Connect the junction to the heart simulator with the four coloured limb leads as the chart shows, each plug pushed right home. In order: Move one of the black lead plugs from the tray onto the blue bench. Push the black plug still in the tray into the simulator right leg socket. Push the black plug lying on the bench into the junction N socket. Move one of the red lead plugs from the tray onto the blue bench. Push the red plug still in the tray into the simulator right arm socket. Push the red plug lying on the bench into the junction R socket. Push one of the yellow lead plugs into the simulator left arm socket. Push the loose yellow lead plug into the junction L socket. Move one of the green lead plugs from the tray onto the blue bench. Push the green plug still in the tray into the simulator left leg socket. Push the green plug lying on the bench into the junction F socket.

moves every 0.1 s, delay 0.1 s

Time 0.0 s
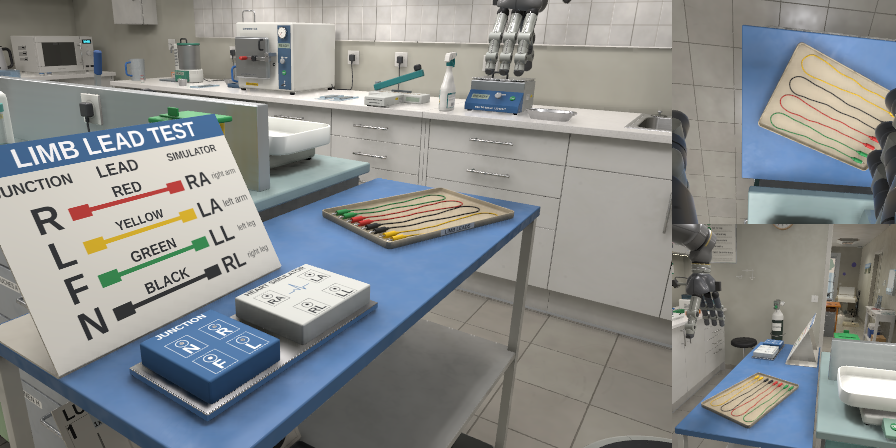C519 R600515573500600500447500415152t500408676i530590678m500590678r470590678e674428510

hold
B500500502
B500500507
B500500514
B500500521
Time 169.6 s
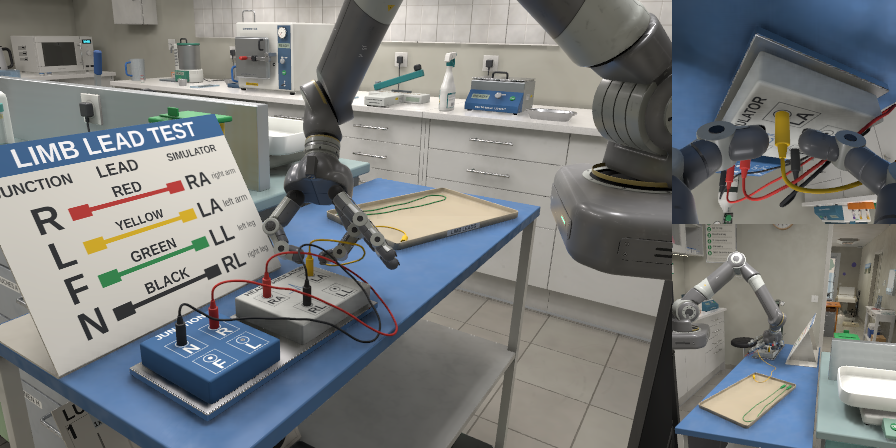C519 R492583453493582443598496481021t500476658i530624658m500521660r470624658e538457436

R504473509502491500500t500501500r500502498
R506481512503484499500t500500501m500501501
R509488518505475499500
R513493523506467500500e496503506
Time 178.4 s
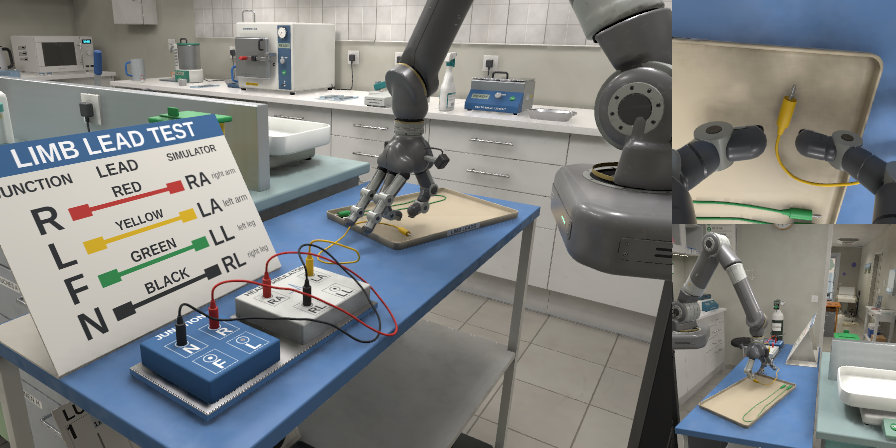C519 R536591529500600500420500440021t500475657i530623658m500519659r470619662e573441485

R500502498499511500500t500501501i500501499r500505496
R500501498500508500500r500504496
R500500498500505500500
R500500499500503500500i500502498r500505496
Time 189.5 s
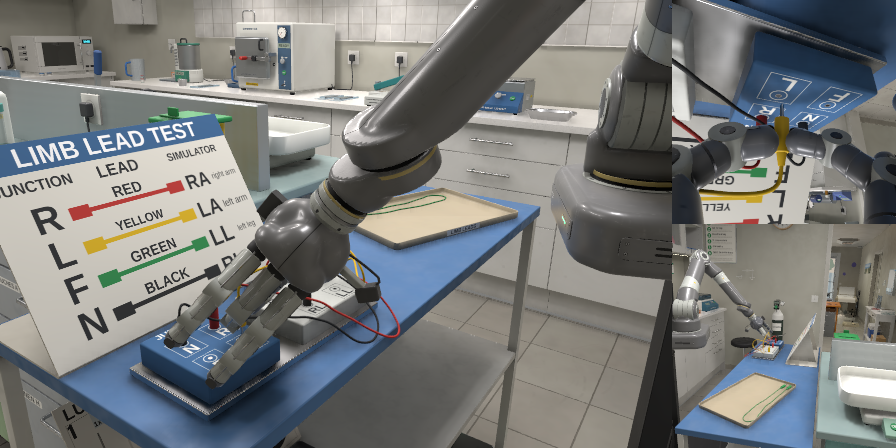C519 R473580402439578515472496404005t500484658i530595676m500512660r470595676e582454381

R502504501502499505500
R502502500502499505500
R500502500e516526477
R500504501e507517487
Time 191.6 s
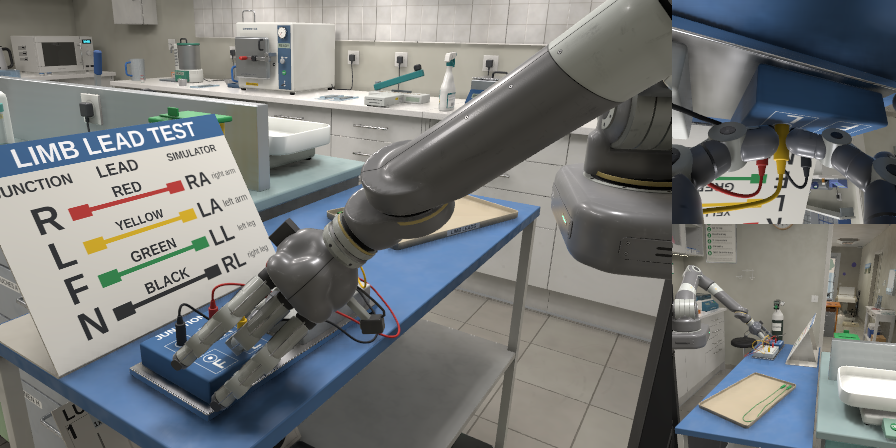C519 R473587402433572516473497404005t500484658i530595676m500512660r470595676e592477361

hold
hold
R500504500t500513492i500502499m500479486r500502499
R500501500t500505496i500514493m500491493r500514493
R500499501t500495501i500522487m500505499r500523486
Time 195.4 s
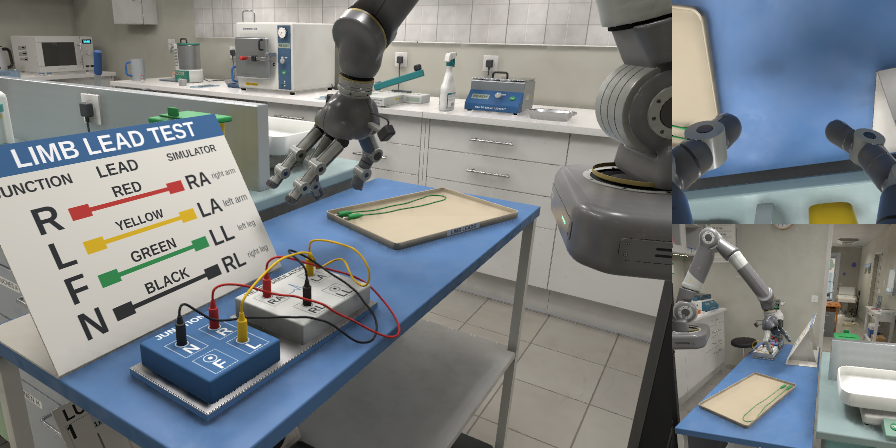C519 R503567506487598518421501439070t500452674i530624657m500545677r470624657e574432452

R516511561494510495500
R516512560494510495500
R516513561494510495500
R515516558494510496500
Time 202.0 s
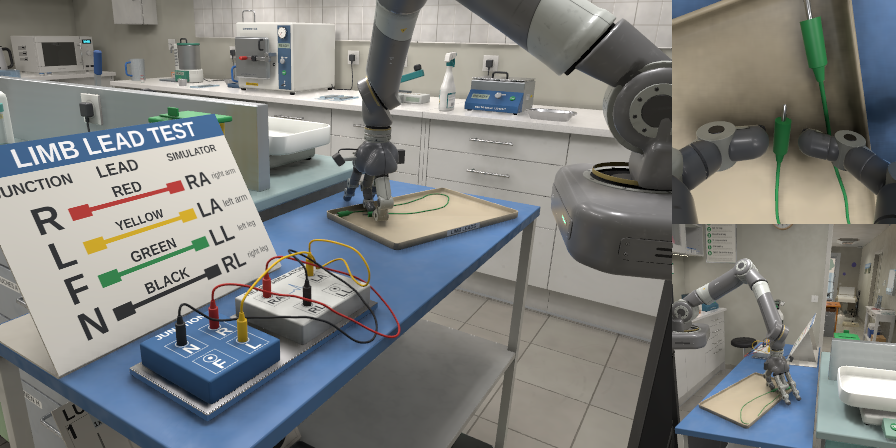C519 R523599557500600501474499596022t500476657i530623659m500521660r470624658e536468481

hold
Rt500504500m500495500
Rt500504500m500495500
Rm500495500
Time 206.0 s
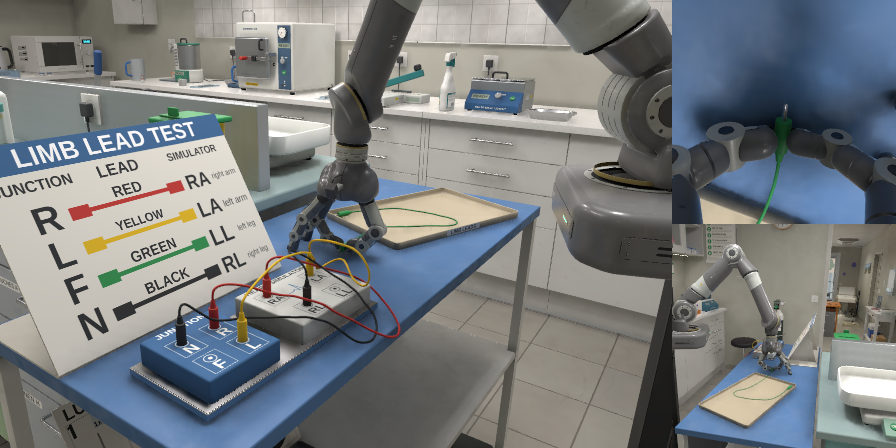C519 R505598503494600501409494540006t500483657i530595675m500512660r470597675e545449457

hold
R500500501
hold
hold
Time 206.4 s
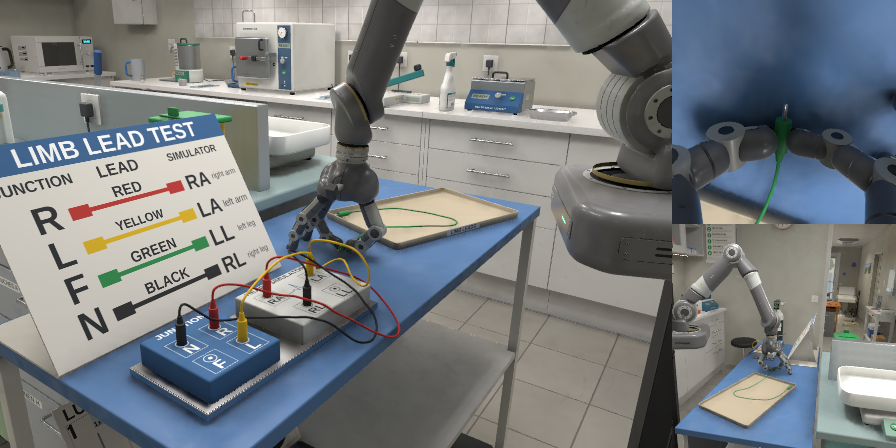C519 R505598503493600501409493540006t500483657i530595676m500512660r470596676e546449457

R500500500500500500500
hold
hold
hold
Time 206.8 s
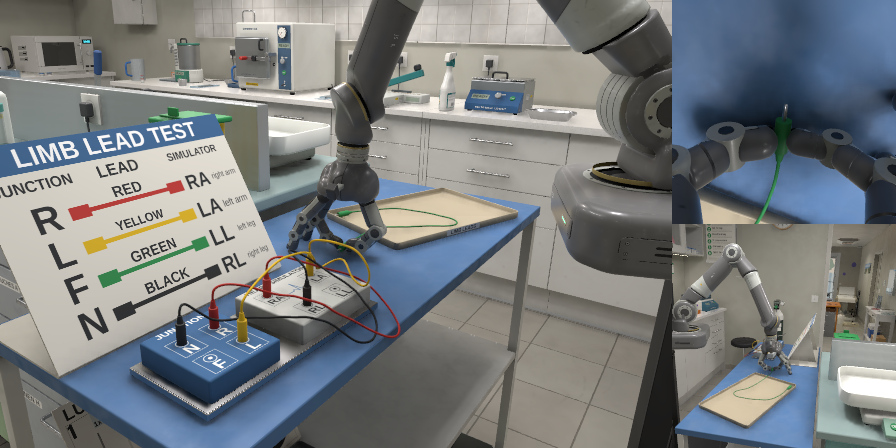C519 R505598503493600502409493540006t500483657i530595676m500512660r470595676e546449457

R500501500499500499500t500503499m500495498
R500504500498500497500t500501500m500498500
R501506500497500495500t500499500m500501500r500499500
R501506500t500498500m500502500r500499500
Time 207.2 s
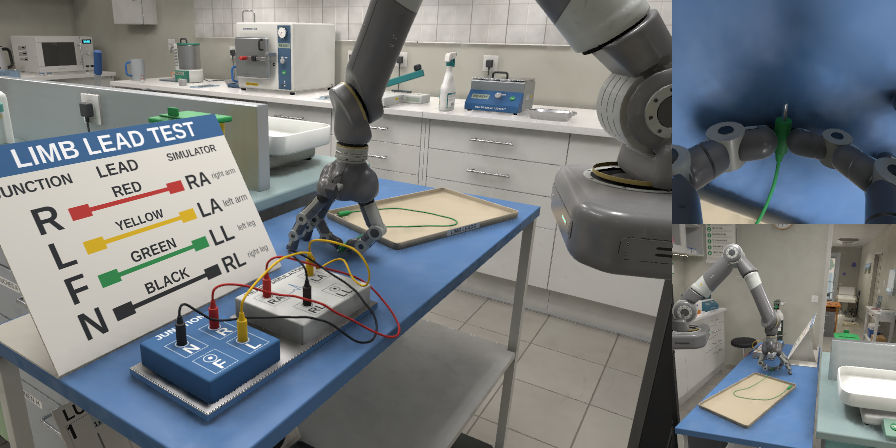C519 R505598503494600501409494540007t500482658i530595676m500512660r470596675e545449457

Rt500496499m500503499
Rt500495500i500501500m500505500r500500501
R500506500t500487502i500511495m500514500r500510495
Rt500482504i500523487m500521503r500517491
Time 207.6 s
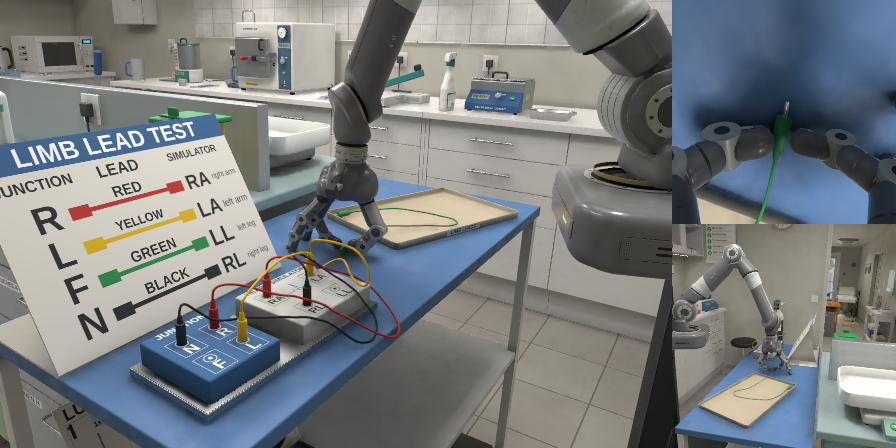C519 R505598503494600500408495540013t500479657i530596675m500516660r470598674e545449457

Rt500481511i500518489m500526515r500516490
R500503500498500497500t500483515i500521483m500516514r500518487
Rt500484515i500510491r500515487
Rt500484511i500506495m500515509r500508493
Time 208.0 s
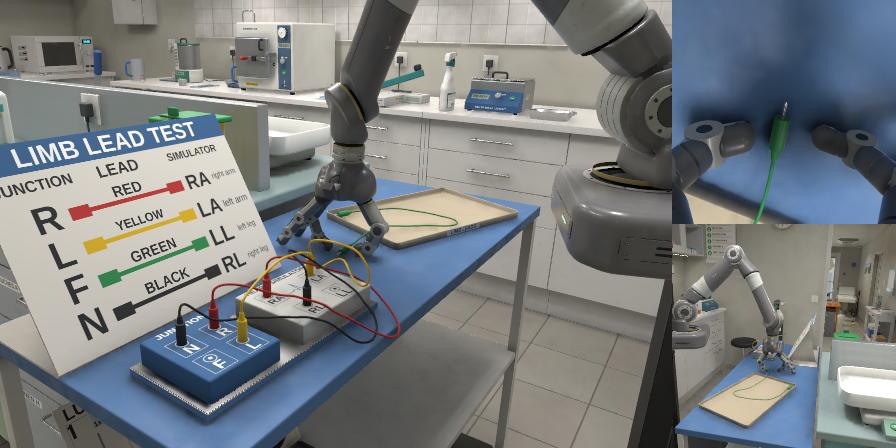C519 R505598503496600499408497540044t500465664i530619662m500532668r470617663e544450457

Rm500518508r500501499
Rt500484505m500519507r500501499
Rt500482504m500522507r500504497
Rt500484501m500524505r500503497
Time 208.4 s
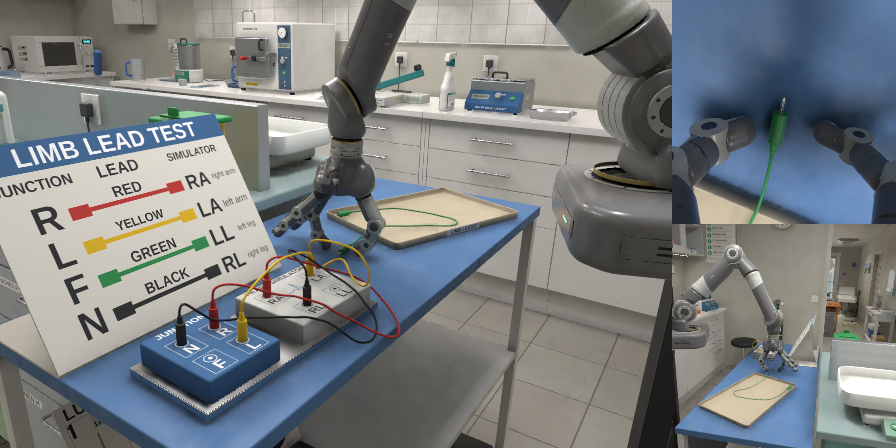C519 R504596503497600499408498540046t500466671i530625656m500535675r470622659e544450456

Rm500526504r500502498
Rt500487500m500528504
Rt500488501m500530504
Rt500489502m500531504
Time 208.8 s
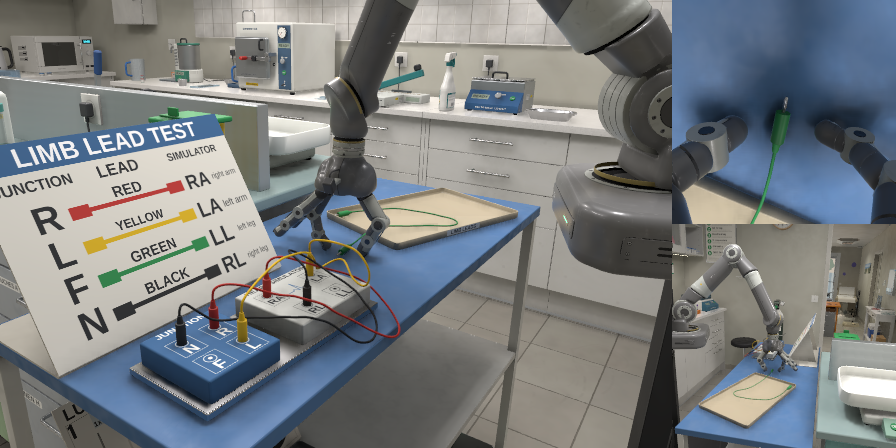C519 R505596503497600499408497540055t500458671i530625657m500536676r470625657e545449456

Rm500533503
Rt500490503m500535503
R500514500m500536502
Rt500490504m500533501
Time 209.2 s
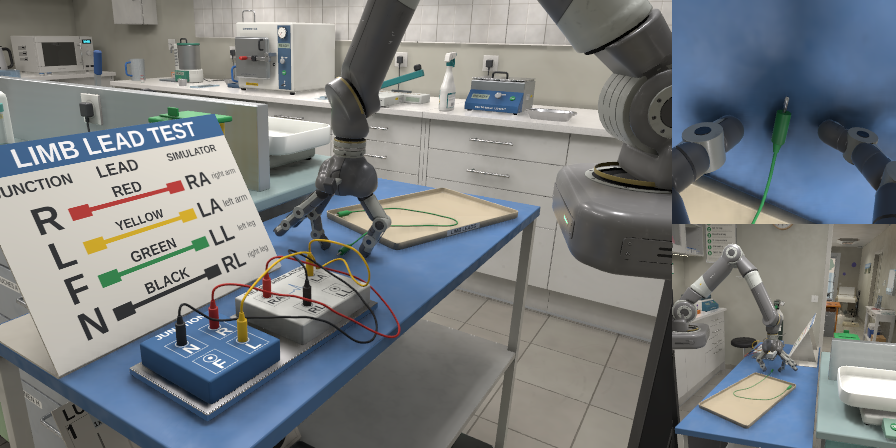C519 R505596503496600500408496540063t500455671i530625657m500541676r470625656e545449456

R501513499
R501507499t500496503m500509501
R502499501t500502502i500498502m500482500r500497503
R503488508499498499500t500506501i500494505m500472500r500493506
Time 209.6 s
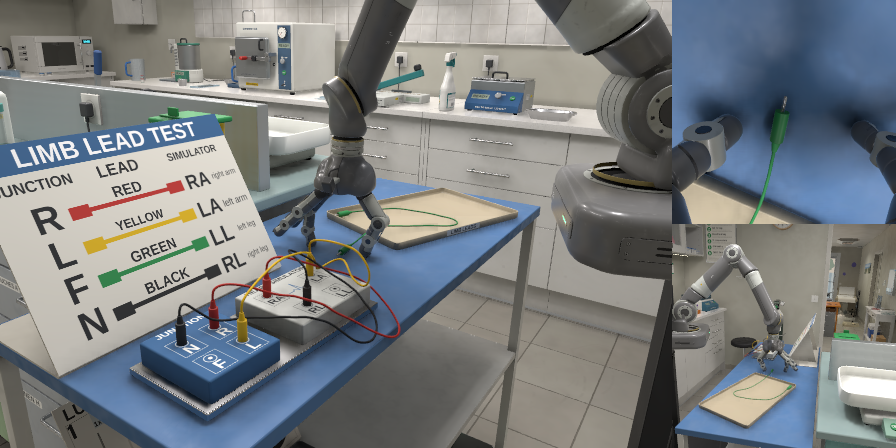C519 R504596503498600499408498540092t500453673i530625657m500568678r470625656e545449456

R503478519499495499500t500509500i500492507m500474499r500493506
R503478534500491500500i500493506m500486499r500492506
R505483547500488499500t500495501i500505496m500502499r500505495
R506485553500486498500r500507494
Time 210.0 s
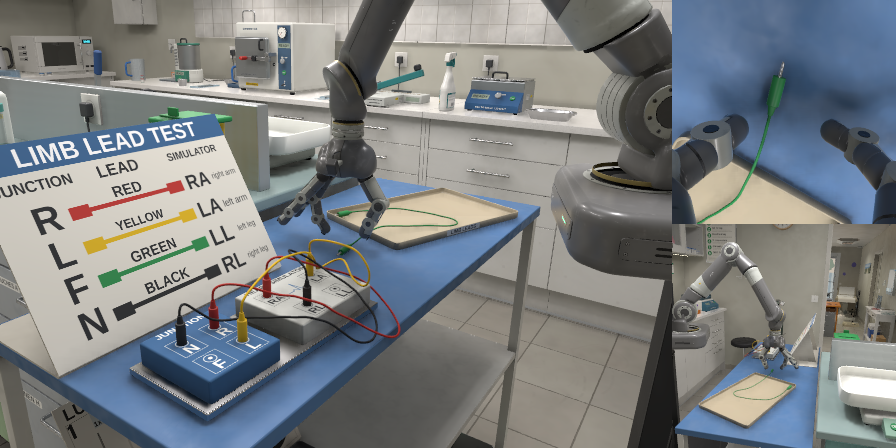C519 R506588511499600498405499533057t500459674i530618663m500540677r470618663e548447459

R506484554500484498500i500505496
R506481553501483499500t500497500i500504496e502506525
R506478552501484499500i500502498
R505479547501486499500
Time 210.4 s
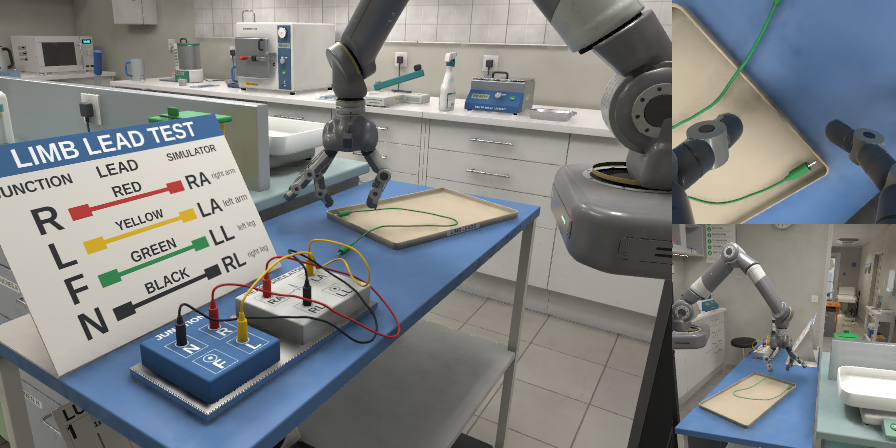C519 R508581535501600499400502509069t500453675i530623658m500545677r470625657e549449472

R504482542501488499500
R503490533501490499500
R503500523501493499500
R501509513
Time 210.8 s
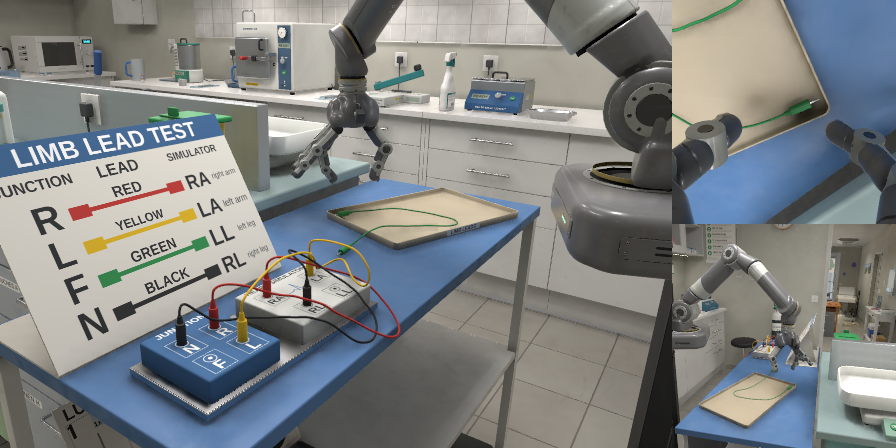C519 R510573554503600500401503489070t500453675i530624657m500546677r470625657e551452481

R500512505500499500500
R500509501
hold
hold
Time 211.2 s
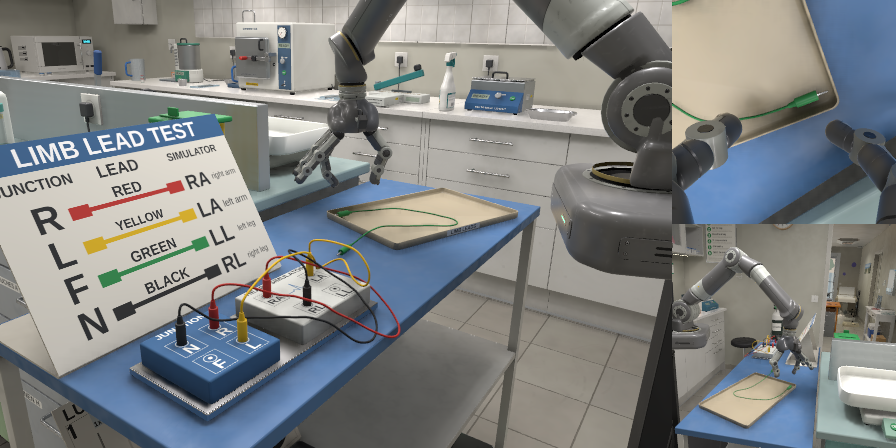C519 R511577557504600500401504486070t500453675i530624657m500546677r470625657e549455484

hold
R500500499500504500500
R500501498500509500500
R499503496500515499500
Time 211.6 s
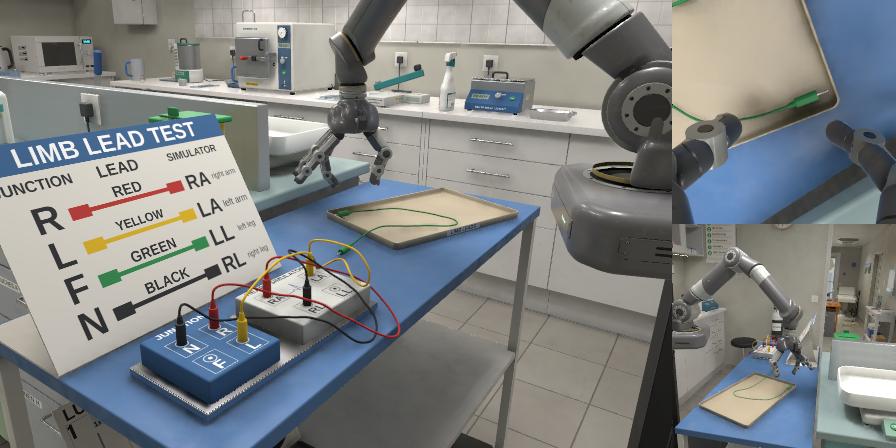C519 R511577557504600500401504488070t500453675i530624657m500546677r470625657e549455484

R499504495500522498500
R499506493499529498500e486509491
R499507492499535498500
R499506492499537498500
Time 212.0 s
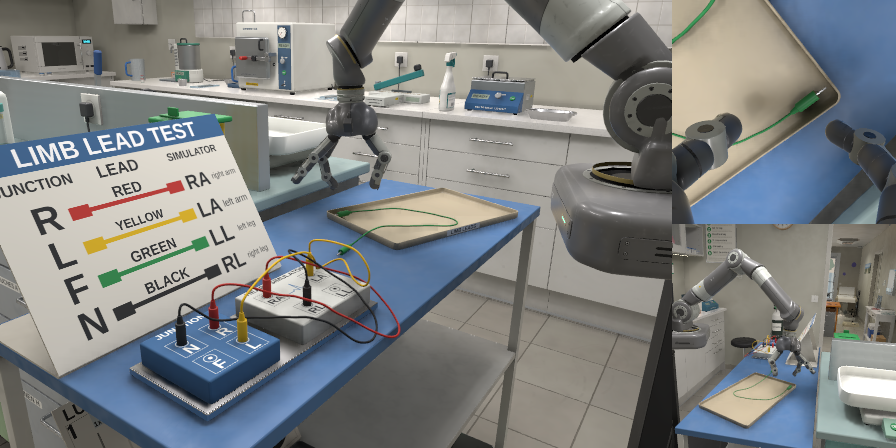C519 R511579555506600498403506521070t500453675i530624657m500546677r470625657e545458482

R499506492499536498500
R500506493499531498500
R500505494499525498500
R499503496499517499500
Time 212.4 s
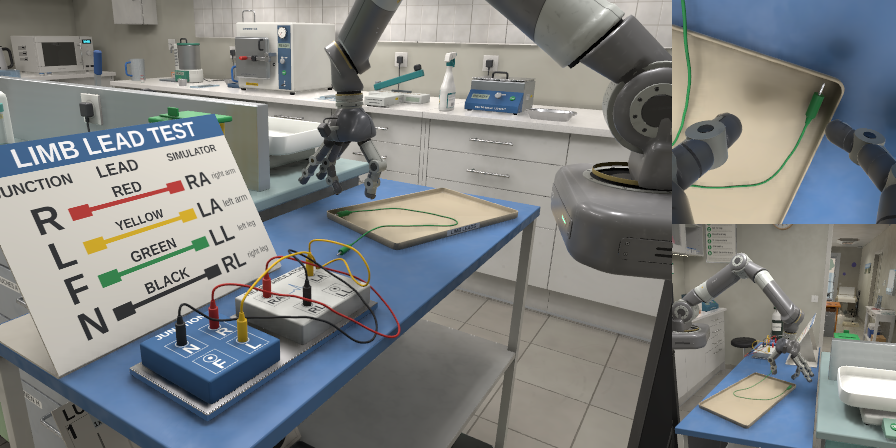C519 R510581551506600493428509569070t500453675i530624657m500546677r470625657e540462478

R500502498500510500500
R500501499500505500500
hold
R500500500
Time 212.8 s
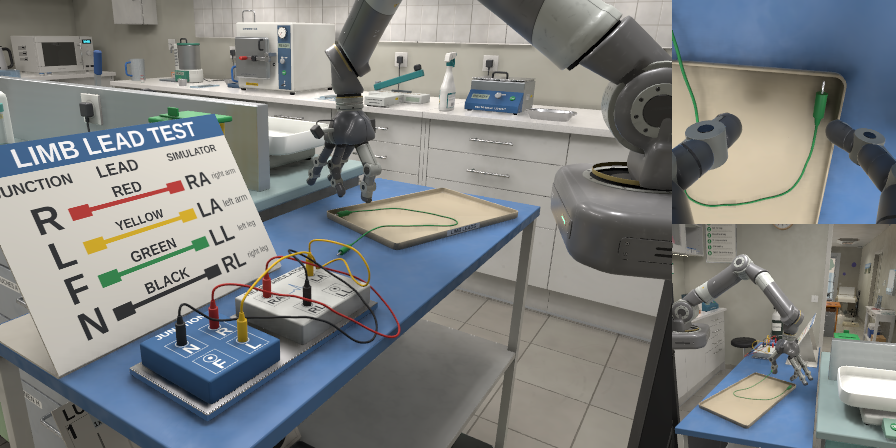C519 R510582550506599491442510581070t500453675i530624657m500546677r470625657e538463477

hold
R500501500
R500506500
R500512500
R501514500
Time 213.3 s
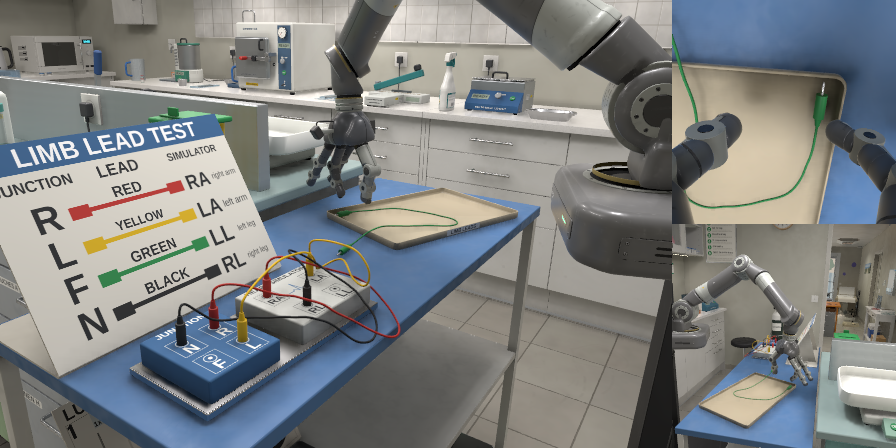C519 R510583550506599491442511581070t500453675i530624657m500546677r470625657e538464478

R501514500
R500513500
R500511500
R502507497
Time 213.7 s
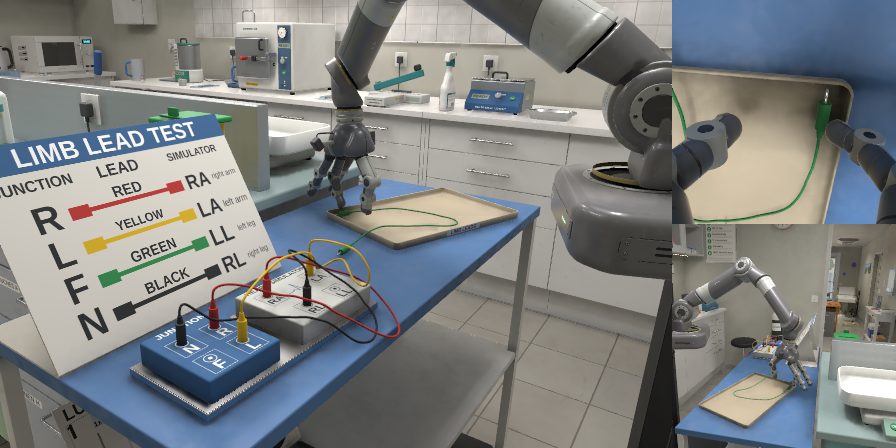C519 R510590550506599491442511581070t500453675i530624657m500546677r470625657e537467479

R505504493
R507502490
R509502487e500494490
R510502485
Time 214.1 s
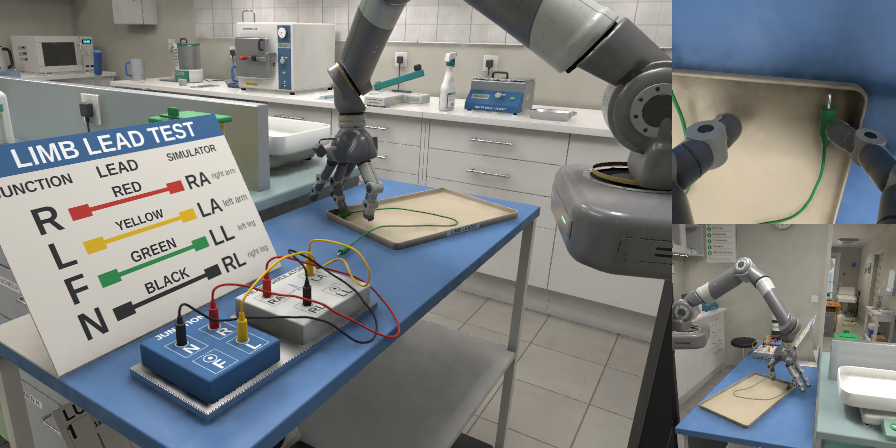C519 R512592548506599491442510581071t500453675i530624657m500547677r470625657e537466478

R510502484
R510501486m500499500
R508499489
R504495494
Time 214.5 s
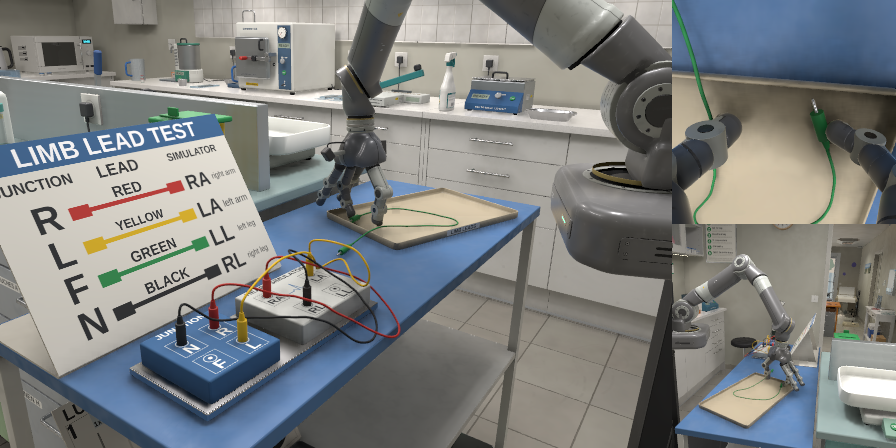C519 R516592541506599492442510581070t500453675i530624657m500546677r470625657e538462474

R501492499
R499490502
R499491502
R499495501
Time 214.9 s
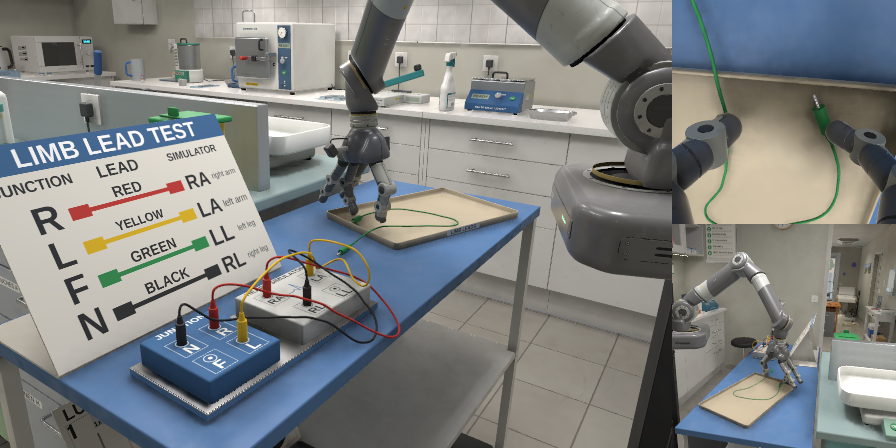C519 R517589540506599491442510581070t500453675i530624657m500546677r470625657e539460472

hold
hold
hold
R500500500500499500500t500503495m500495494
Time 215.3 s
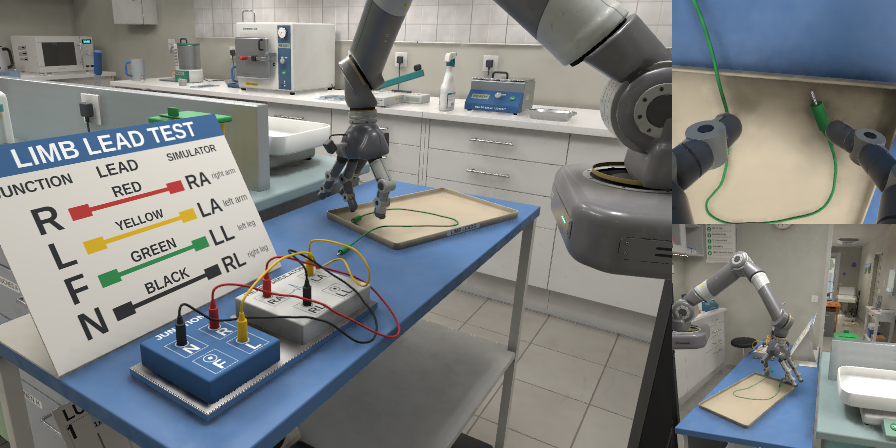C519 R517588540506599491442510581070t500453675i530624657m500546677r470625657e540459472

R499500501501498500500t500508489m500488483
R499501502501496501500t500511484m500489485
R499501502501495501500t500511488m500490491
R498501503501495501500m500490497
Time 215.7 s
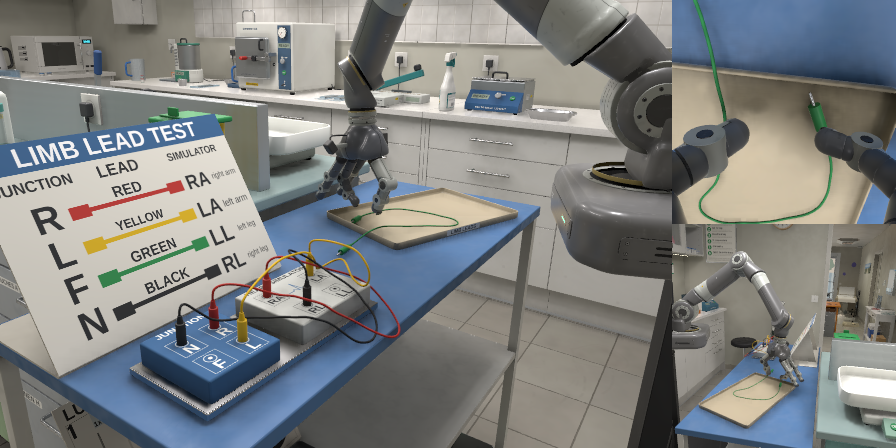C519 R517588541505600492438509578048t500462663i530624657m500533661r470625657e540459473

R497502504501494501500t500504497m500493499
R497502504501492502500t500502500m500494500
R497502504502491502500t500504501m500495500
R497502505502491502500t500506501
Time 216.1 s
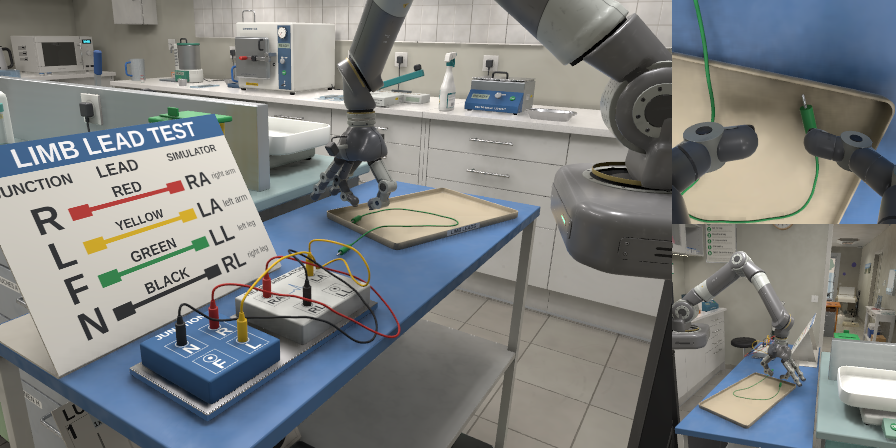C519 R515589543504600495430507571033t500468657i530624657m500525660r470625657e540459474

R497503505502490502500t500503500m500499499
R497503506502490502500t500504499i500496503m500497498r500496504
R497502505502491502500t500504500i500500499m500499500r500499500
R497502504501492502500t500500499i500501500m500498500r500499500
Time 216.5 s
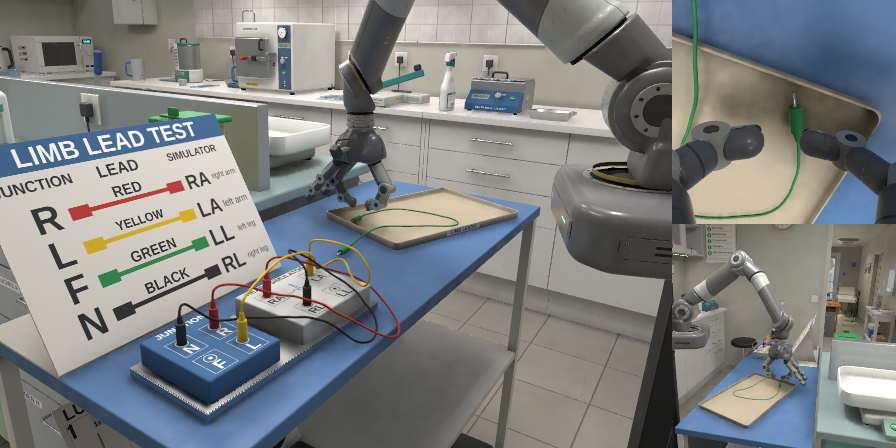C519 R514590545502600498420503560025t500473657i530622659m500521659r470623658e542459476

R497502503501493502500t500502500i500503498m500501501r500502498
R498502503501495501500t500501500i500501500m500498500r500502499
R498501502501496501500t500503499i500495504m500496498r500498503
R498501502501496501500t500501500i500499500m500501500r500500501
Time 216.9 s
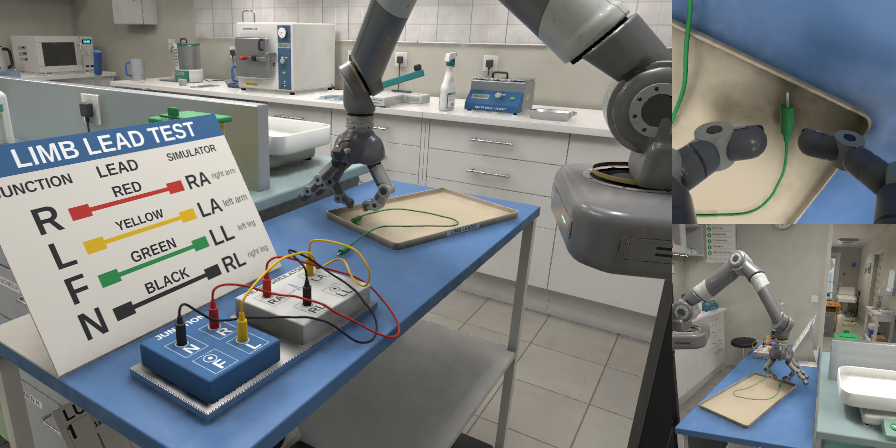C519 R513591546500600499415500552022t500475657i530625657m500520659r470625657e543458477

R499501502501497501500m500502501
Rt500500501
Ri500502499
Rr500501499
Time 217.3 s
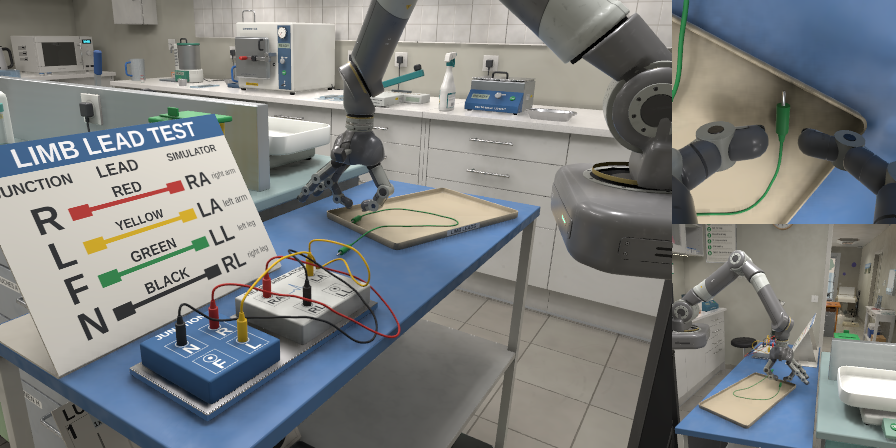C519 R512592547499600500413499549022t500476658i530624657m500521660r470624658e543458478

hold
hold
R500505500r500502498
R500511501
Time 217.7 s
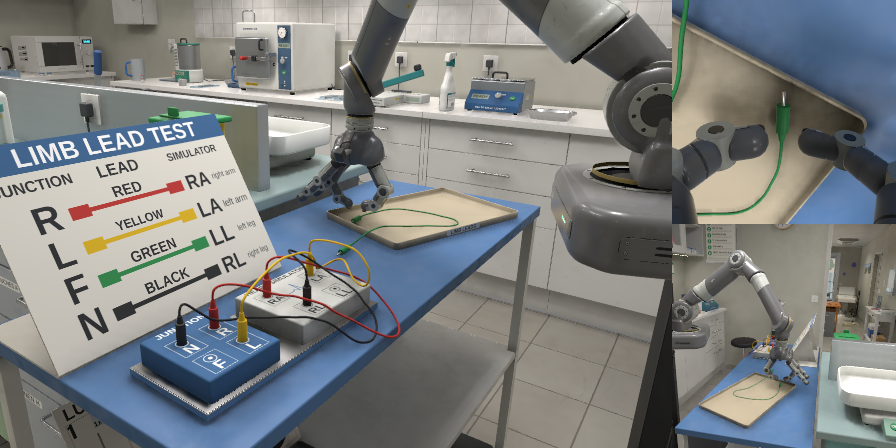C519 R512592547499600500413499549022t500476658i530625657m500521660r470623659e543458478

R500515501
R500515500
R500512499r500503497
R500507500
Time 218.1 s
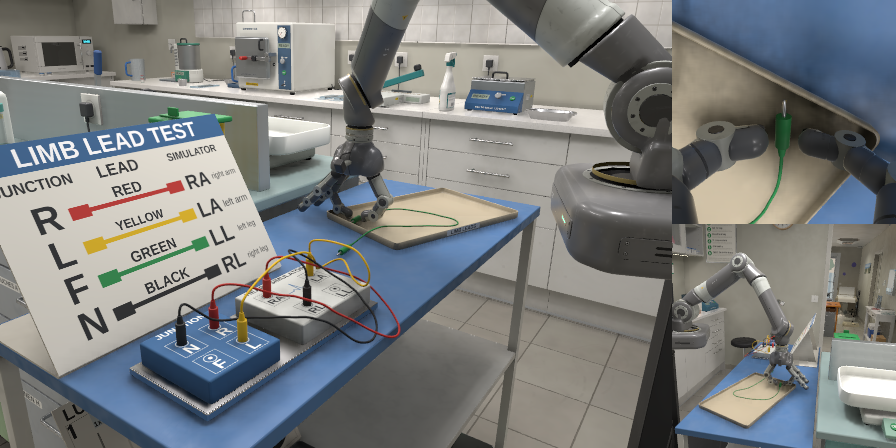C519 R512598547499600500413499549022t500476658i530625657m500521660r470623659e541461480

R500503500
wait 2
Rt500505500m500495500r500502498
hold
Rm500495500
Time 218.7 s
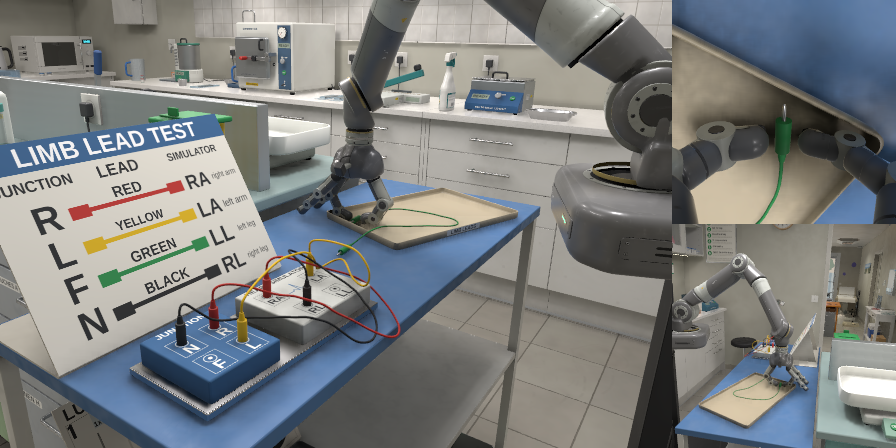C519 R512599547499600500413499549022t500476657i530625657m500521660r470622659e541462481

Rt500503501m500495501
Rt500503501
Rm500495500
Rt500501500m500499500
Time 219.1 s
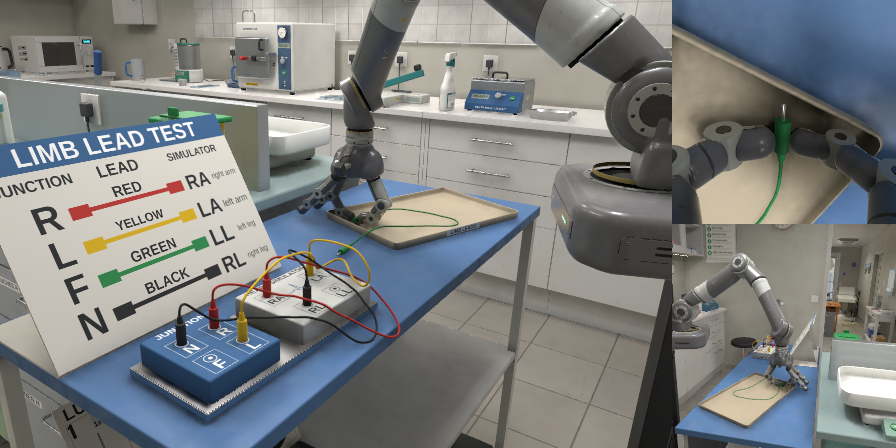C519 R512599547499600501413499549009t500481658i530625657m500514660r470621660e541462481

Rt500500499i500499501m500497498
Rt500502498i500496503m500495497r500499500
Rt500503498i500492507m500493496r500495504
Ri500493506r500493506
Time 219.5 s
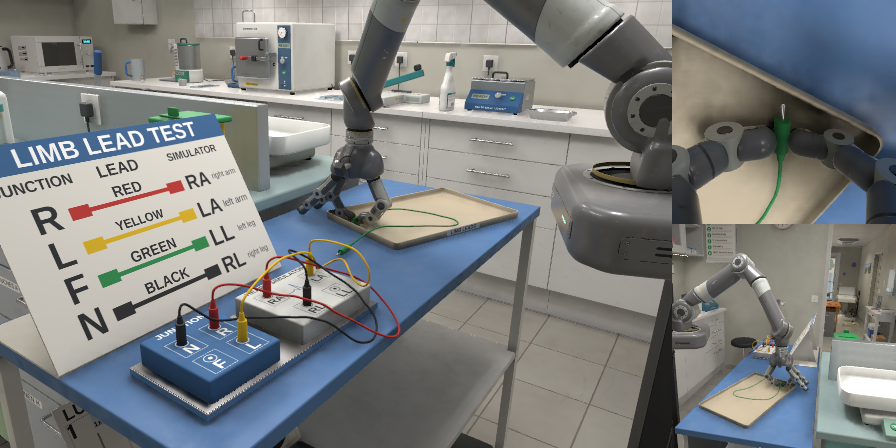C519 R512599547499600501413499549008t500482657i530623658m500513659r470620661e541462481

Rt500504499i500492506m500493497r500494504
Ri500492506r500495504
Ri500492505r500495504
Ri500492505r500492505
